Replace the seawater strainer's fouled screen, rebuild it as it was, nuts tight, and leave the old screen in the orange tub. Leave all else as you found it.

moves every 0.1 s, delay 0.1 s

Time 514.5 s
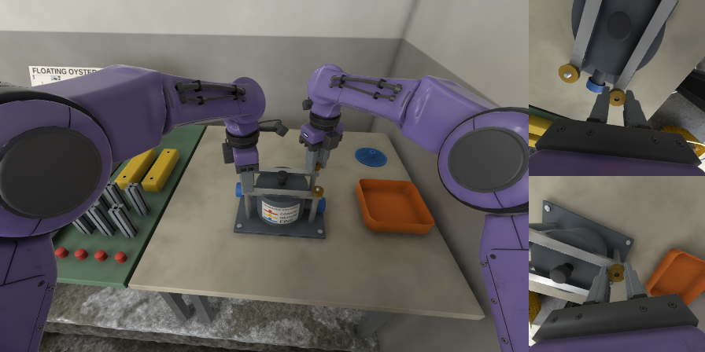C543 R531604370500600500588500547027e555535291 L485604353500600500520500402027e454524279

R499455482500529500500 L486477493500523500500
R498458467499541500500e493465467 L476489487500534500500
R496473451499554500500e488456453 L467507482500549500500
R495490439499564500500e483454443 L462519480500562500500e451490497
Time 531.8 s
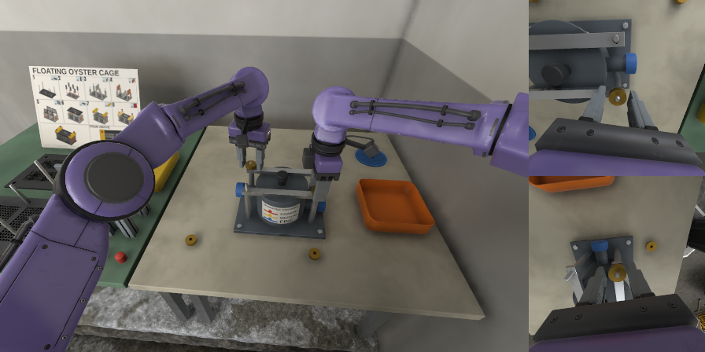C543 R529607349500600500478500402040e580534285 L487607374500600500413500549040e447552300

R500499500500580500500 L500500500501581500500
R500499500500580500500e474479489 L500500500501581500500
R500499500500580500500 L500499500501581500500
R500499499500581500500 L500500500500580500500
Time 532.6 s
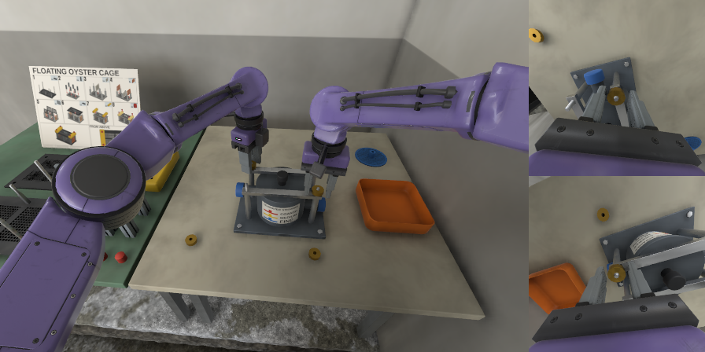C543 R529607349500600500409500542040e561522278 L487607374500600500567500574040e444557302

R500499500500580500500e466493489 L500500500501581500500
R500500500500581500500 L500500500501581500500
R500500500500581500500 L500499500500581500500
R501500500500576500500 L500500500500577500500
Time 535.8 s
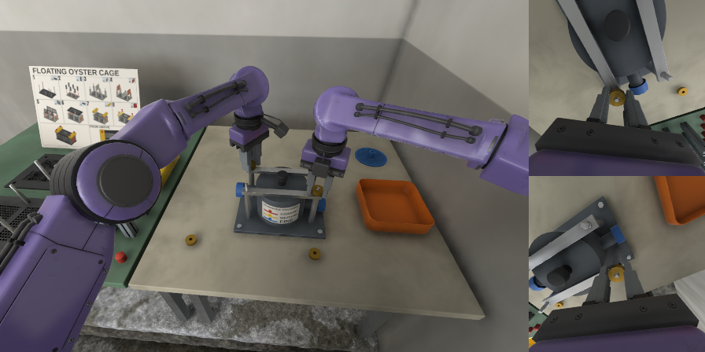C543 R529607349500600500598500482027e590551291 L487607374500600500453500411027e451549298

R500500500500444500500 L500500501500444500500
L500500501500468500500
hold
hold
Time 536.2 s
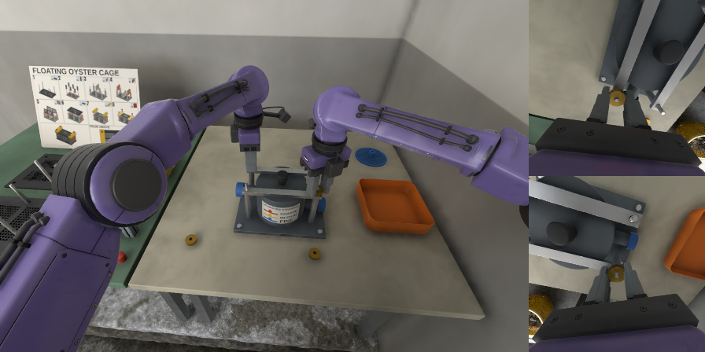C543 R529607349500600500592500540027e591554292 L487607374500600500511500401027e453549297

hold
hold
R500500500500507500513e500500500 L500500500500508500513
R500500500500518500500 L500500500500519500500
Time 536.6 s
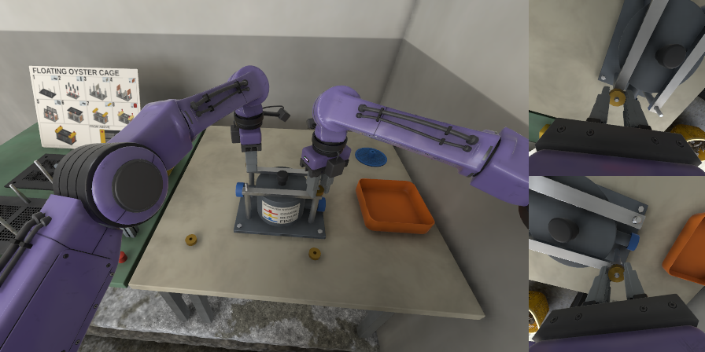C543 R529607349500600500591500541027e591554292 L487607374500600500512500401032e453549297

R500500500500539500500 L500500500500539500500
R500499500500558500500e495483496 L500500500500558500500
R500499500500572500500 L500500500500572500500
R500499500500578500500 L500500500501578500500
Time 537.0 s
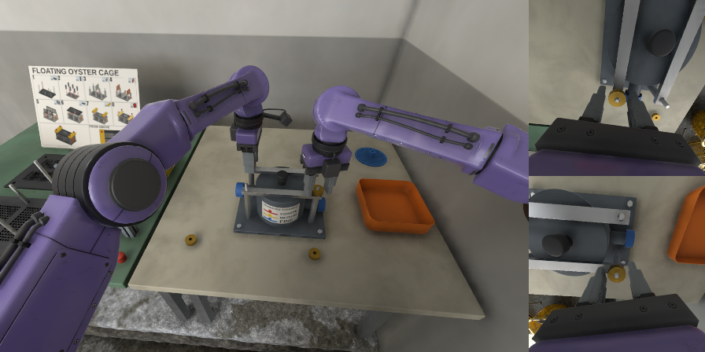C543 R529607349500600500600500498040e590550291 L487607374500600500469500405040e452549298

R500500500500580500500e490476493 L500500500501580499500e489504504
R500500500500580500500 L500499500500580499500
R500500500500580500500 L500500499500581500500
R500499500500580500500e485475491 L499500500500581500500
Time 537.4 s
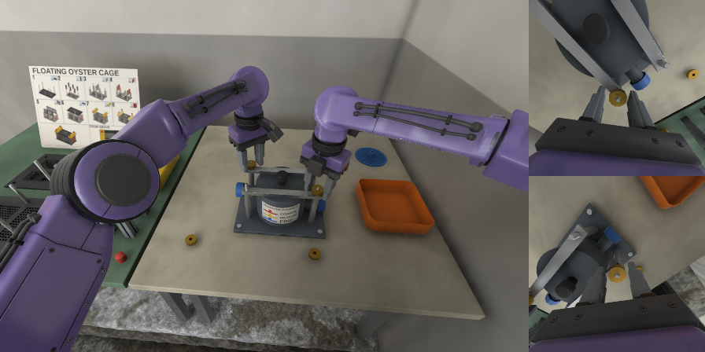C543 R529607349500600500563500422040e586542288 L487607374501600500407501463040e449551299

R500499500500581500500 L500500500501581500500
R500499500500581500500e483476491 L500499500500581500500
R500500500500581500500 L500500500500580500500
R500500500500580500500 L500500500500580500500e492509503
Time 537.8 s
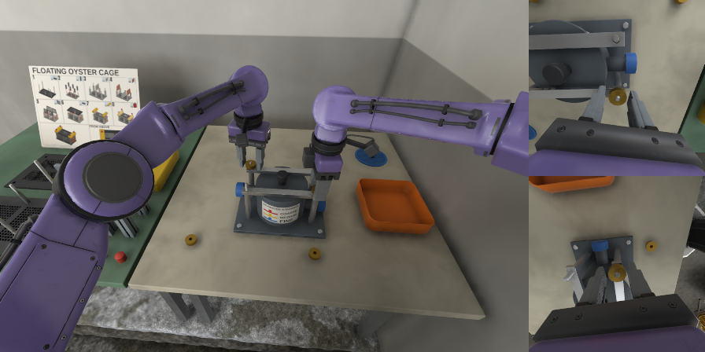C543 R529607349500600500478500402040e580534286 L487607374500600500413500550040e447552300

R501500500500580500500 L500500500501580500500
R500499500500581500500e474479488 L499500500501581500500
R500499500500581500500 L500499500501581500500
R500499500500581500500 L500500500500581500500
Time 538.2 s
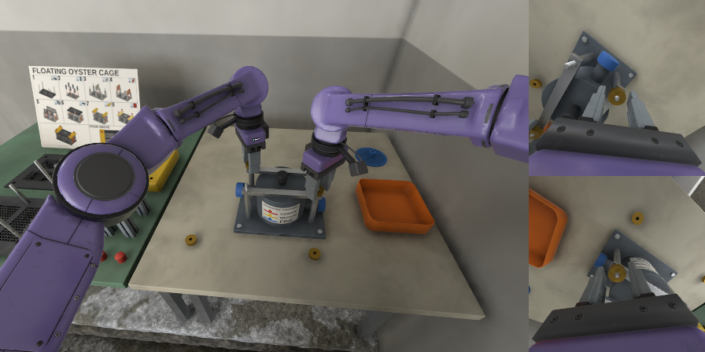C543 R529607349500600500410500456040e572527282 L487607374500600500484500599040e445555301

R500500500500580500500 L500500500500581500500
R500499500500580500500e468485488 L500500500500581500500
R500499500500580500500 L500500500501580500500
R500499500501581500500 L500500500501580500500e494509503
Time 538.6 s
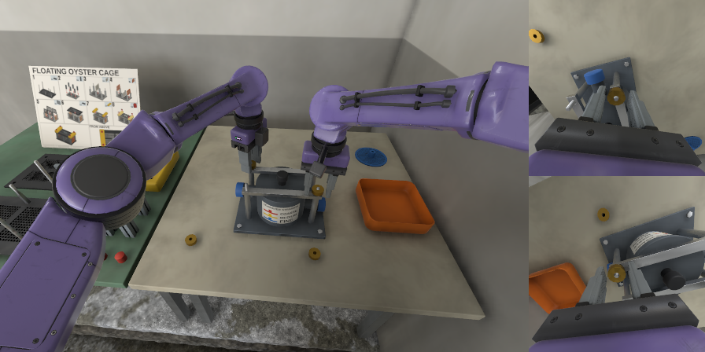C543 R529607349500600500409500542040e561522278 L487607374500600499567500574040e444557302

R500500500501581500500 L500500500501581500500
R500500500500581500500 L500500500500581500500
R500500500500580500500e467497491 L500499500500581500500
R500499500500576500500 L500500500500576500500
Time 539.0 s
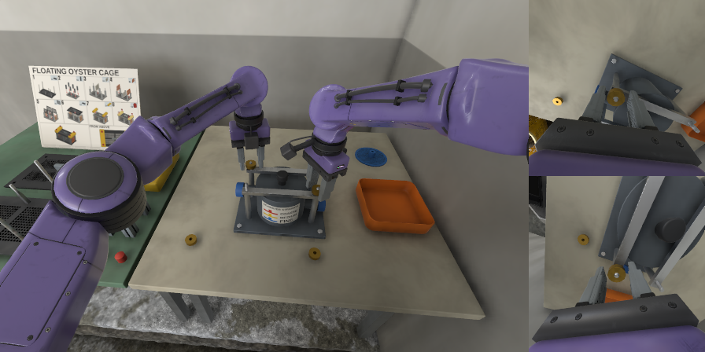C543 R529607349500600500476500597040e550519275 L487607374500600500600500494040e443560303

R501499500500555500500 L500500500500556500500
R500500500500530500460 L500500500500530500460
R500500500500505500500 L500500500500505500500
R500500500500486500500 L501500500500486500500
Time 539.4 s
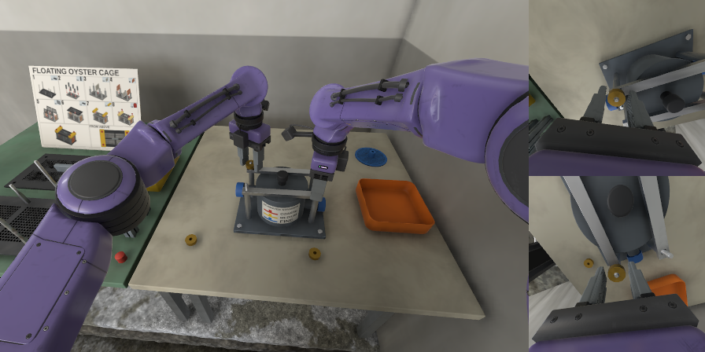C543 R529607349500600500533500594028e545519274 L487607374500600500580500440027e443561304

R500500500500462500500 L501500500500462500500e499498499
R500500500500442500500 L501500500500442500500
R500500500500428500500 L501500500500428500500
R500500500500422500500e536504509 L501500499500422500500
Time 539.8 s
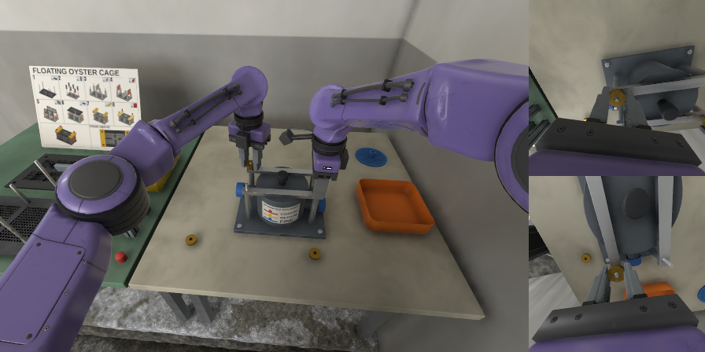C543 R529607349500600500492500600027e551519275 L487607374500600500598500478027e443560303

R500500500500420500500 L501500499500420500500
R500500501500419500500 L501500499500420500500
R500500501500419500500 L501500499500420500500e503493498
R500500501500419500500 L502500500500419500500
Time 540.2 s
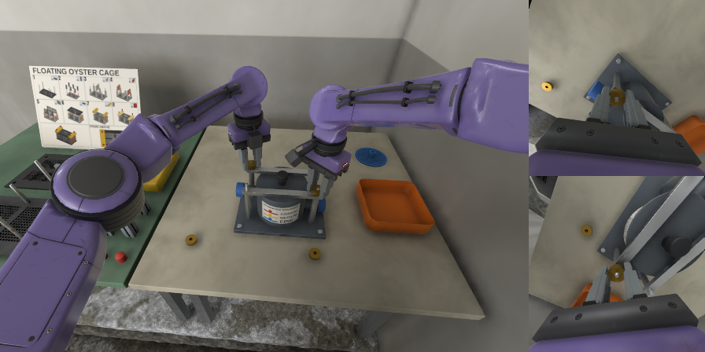C543 R529607349500600500418500557027e562522278 L487607374500600500579500561027e443557302

R500500501500420500500e535517513 L502500500500419500500
R500500501500420500500 L502500500500419500500
R500500501500420500500 L502500500500419500500
R500500501499419500500 L502500500500419499500
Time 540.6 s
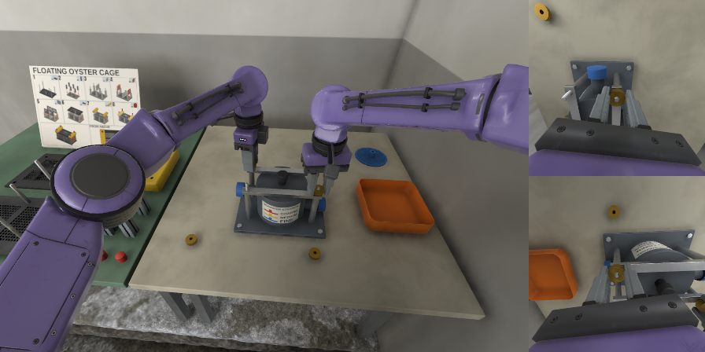C543 R529607349500600501404500473027e573527282 L487607374500600500502500600027e445554301

R500500501500419500500e527523512 L502500500500419499500
R500500501500419500500 L502500501500419499500e505495497
R500500501500419500500 L502500501500420500500
R500500500500420500500 L502500501500419500500
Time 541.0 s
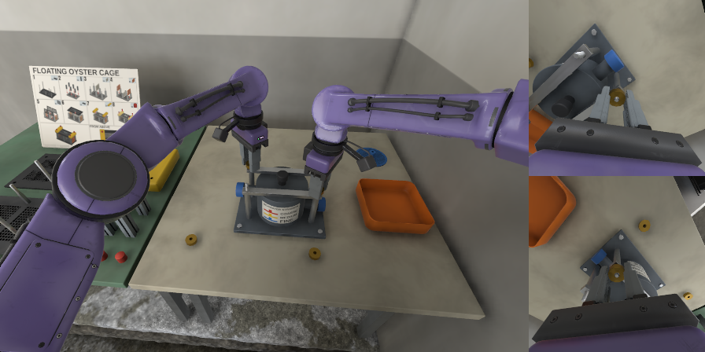C543 R529607349500600500461501408027e581534286 L487607374500600500423500564027e447552300

R500500500500420500500e519526511 L502500501500419499500
R500500500500420500500 L501500501500419500500
R499500500500419500500 L501500501500419500500
R500500500500419500500e512527510 L501500501500419500500
